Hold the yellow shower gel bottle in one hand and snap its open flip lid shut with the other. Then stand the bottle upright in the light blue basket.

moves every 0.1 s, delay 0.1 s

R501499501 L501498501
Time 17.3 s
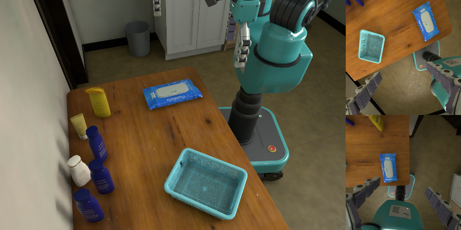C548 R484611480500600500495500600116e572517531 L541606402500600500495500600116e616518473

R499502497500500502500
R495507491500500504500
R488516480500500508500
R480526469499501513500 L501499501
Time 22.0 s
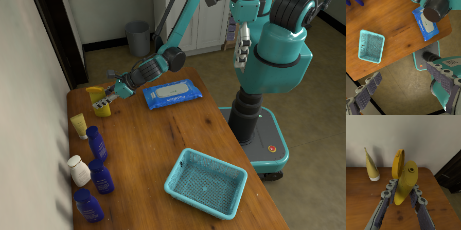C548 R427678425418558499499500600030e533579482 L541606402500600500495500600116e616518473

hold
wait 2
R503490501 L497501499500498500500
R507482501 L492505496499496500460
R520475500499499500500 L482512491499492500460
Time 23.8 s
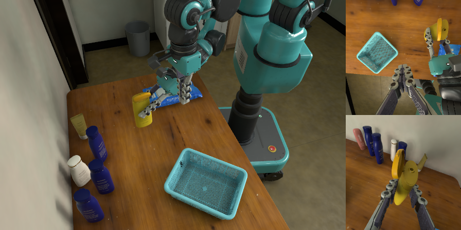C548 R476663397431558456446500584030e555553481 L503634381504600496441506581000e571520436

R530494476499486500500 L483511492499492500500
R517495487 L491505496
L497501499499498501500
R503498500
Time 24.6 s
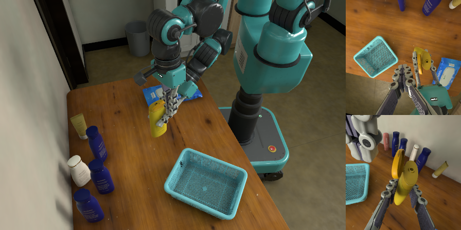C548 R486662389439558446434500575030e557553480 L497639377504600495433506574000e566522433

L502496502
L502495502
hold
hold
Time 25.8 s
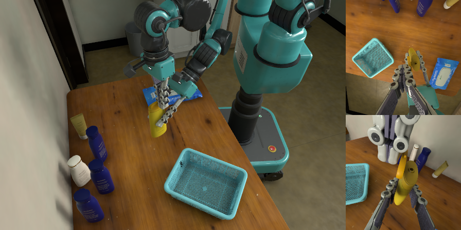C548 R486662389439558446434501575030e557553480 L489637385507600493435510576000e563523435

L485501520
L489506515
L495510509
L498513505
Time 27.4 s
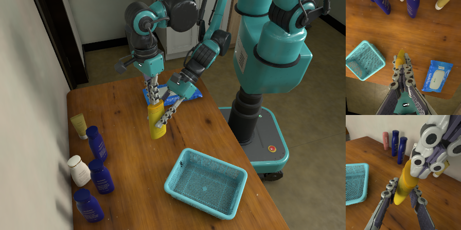C548 R485662388440558446434502575030e556553480 L483642392507599493436510576000e558525436

R524490474501488501500 L513453483
R533488462501482501500 L520461471500500500540
R539488454500478501500 L528472457500500500540
R542489450500477501500 L531481451500500500540
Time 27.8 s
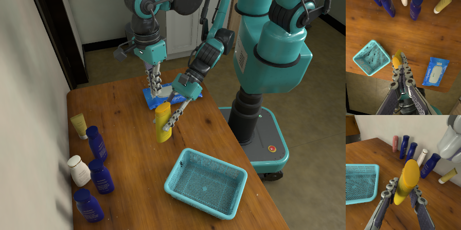C548 R492659380446558439425499566030e559552479 L486628387507600493436509576000e566521438

R542492450500477501500 L528487458499500500540
R542494450501476501500 L521491470499500500540
R542497451500476501500 L512494484499500500540
R540500453500476501500 L505496494499500500540
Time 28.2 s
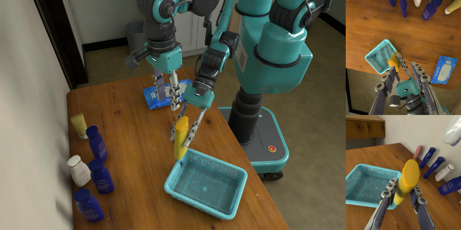C548 R506657362463558427410497543029e561554477 L496623372507600494436509576052e570520435

R536510458500479501500 L502498500499500500540
R530522466500482501500 L501498501
R520536478500487501500
R511544489500491500500
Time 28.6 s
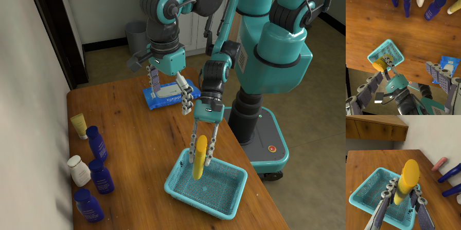C548 R520661346484558420401495516029e561565470 L497623370507600493436510576116e570520435

R505540497500495500500
R502529501500497500500
R502518502
R501512502
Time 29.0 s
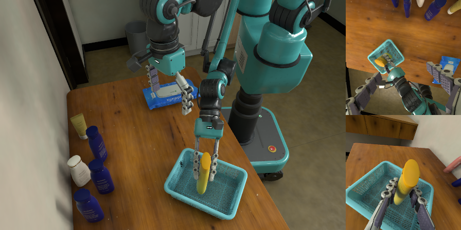C548 R522675344489558419401495510029e559575467 L497623370507600493436510576116e570520435

R501507502
hold
hold
R500503501
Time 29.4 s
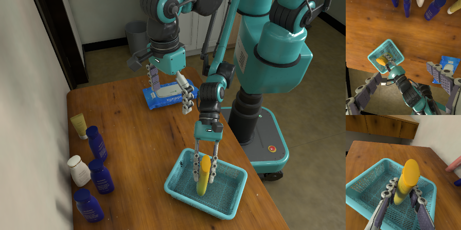C548 R522677344489557419401495510029e559576466 L497623370507600493436510576116e570520435

hold
hold
hold
R501503501501500500534
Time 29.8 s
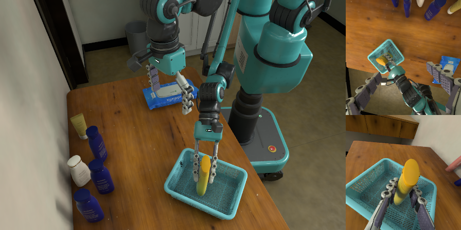C548 R522677344489557419401495510029e559576466 L497623370507600493436510576116e570520435

hold
hold
R500500501
hold
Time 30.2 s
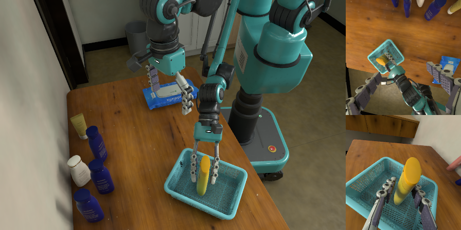C548 R522678344490558419401496510055e559577466 L497623370507600493436510576116e570520435

hold
R501495504
R502489509
R503479519
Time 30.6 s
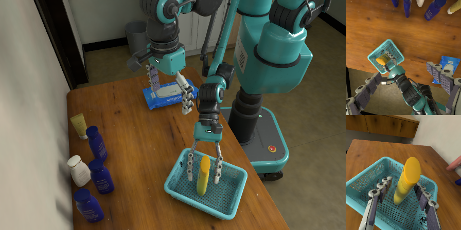C548 R522677344489558419401495510064e559575467 L497623370507600493436510576116e570520435

R505467531
R506459540
R507455544
R506460539500500500540
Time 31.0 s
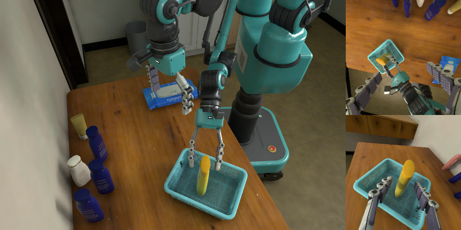C548 R523669353489558419401495510064e560564471 L497623370507600493436510576116e570520435

R505469530500500500540
R503480519500500500540
R502489509500499500540
R501495504500499500518
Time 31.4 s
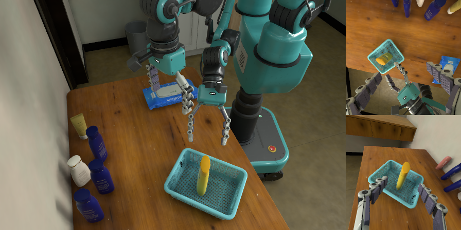C548 R524657365489558419401495510110e562550479 L497623370507600493436510576116e570520435

hold
hold
hold
hold
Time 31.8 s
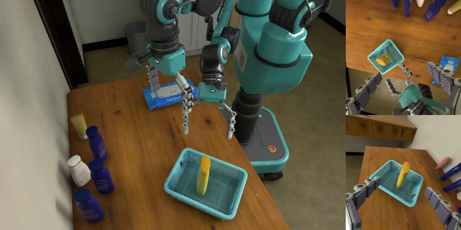C548 R524656365490558419401495509116e561550480 L497623370507600493436510576116e570520435

hold
hold
hold
hold
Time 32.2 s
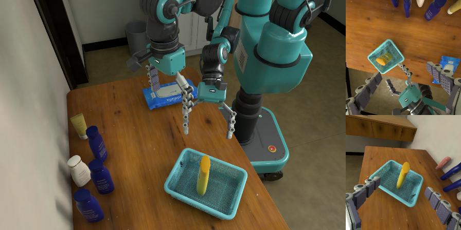C548 R524656365490558419401495509116e561550480 L497623370507600493436510576116e570520435

hold
hold
hold
hold
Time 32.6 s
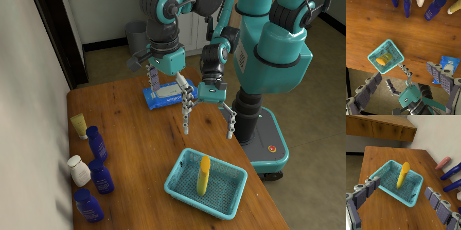C548 R524656365490558419401495509116e562550480 L497623370507600493436510576116e570520435

done
